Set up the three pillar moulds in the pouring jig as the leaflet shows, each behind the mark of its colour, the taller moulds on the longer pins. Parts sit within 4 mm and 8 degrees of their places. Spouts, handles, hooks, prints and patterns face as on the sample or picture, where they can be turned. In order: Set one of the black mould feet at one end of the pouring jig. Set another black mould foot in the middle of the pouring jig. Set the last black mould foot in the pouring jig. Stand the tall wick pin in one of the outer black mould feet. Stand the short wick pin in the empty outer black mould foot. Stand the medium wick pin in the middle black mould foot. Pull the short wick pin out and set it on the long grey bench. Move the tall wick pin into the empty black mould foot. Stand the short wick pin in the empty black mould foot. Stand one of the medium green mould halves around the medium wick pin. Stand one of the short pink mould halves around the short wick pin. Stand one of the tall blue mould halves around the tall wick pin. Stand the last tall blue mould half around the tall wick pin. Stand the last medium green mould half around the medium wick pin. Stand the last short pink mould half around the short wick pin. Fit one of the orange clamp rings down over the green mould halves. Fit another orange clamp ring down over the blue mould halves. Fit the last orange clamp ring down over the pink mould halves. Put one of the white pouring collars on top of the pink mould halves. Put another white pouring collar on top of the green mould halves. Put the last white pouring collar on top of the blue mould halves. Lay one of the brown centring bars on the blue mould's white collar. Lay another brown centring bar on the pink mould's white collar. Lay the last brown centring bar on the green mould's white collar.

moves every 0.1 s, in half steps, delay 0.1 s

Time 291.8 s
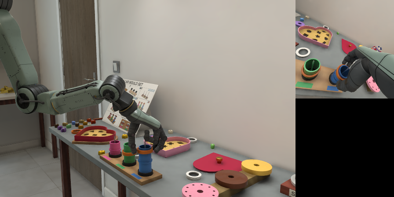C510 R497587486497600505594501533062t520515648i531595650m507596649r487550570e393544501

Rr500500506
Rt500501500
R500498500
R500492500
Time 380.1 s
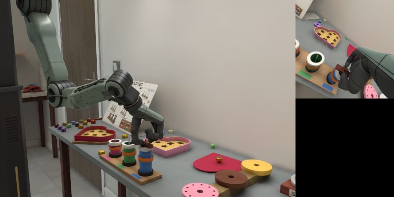C510 R498583486498600497581503558013t522534629i524579630m508553590r487548580e414543521

R487472532500494500500
R478486557500490500500
R469498579502484500500
R464506593502482500500
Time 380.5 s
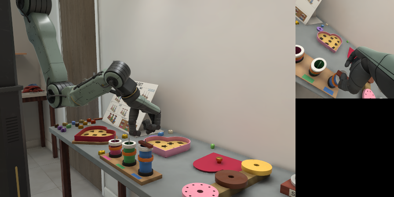C510 R495577493498600497579503561014t522533629i524579630m508553590r487548580e412544525

R461510596500482500500
R461512596502480500500
R461512596502480500500
R461512596502480500500
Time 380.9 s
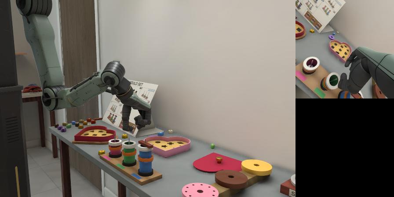C510 R486579514499600497569503572014t522533629i524579630m508553590r487548580e402549536

R461512596502480500500
R461512596502480500500
R461512596502480500500
R463512596504482501500
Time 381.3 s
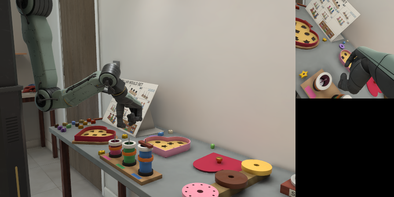C510 R477582536500600496557503582014t522533629i524579630m508553590r487548580e391552545

R463512596504482501500
R463512596502480500500
R463512596502480500500
R463512596502480500500
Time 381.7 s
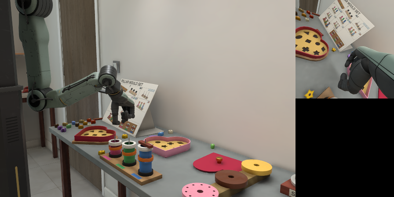C510 R468584557500600497545503589014t522533629i524579630m508553590r487548580e380552551

R463512596504482499500
R465512597504482499500
R465512597502480500500
R465512599502480500500
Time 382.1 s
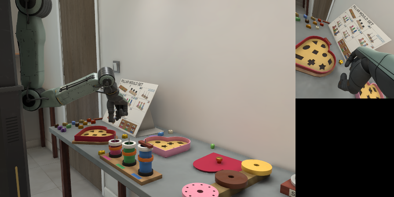C510 R459587579500600497531503595014t522533629i524579630m508553590r487548580e372552550

R465512599504482501500
R467512597504482501500
R467514597504480499500
R467514599504480499500
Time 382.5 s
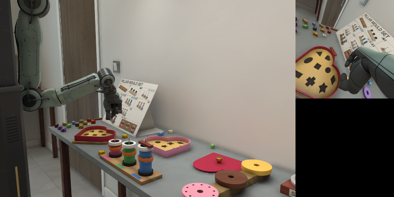C510 R451589600500600497516503599014t522533629i524579630m508553590r487548580e371552547

R467512599504482501500
R469512600504482501500
R471512600504480501500
R469514600504480501500
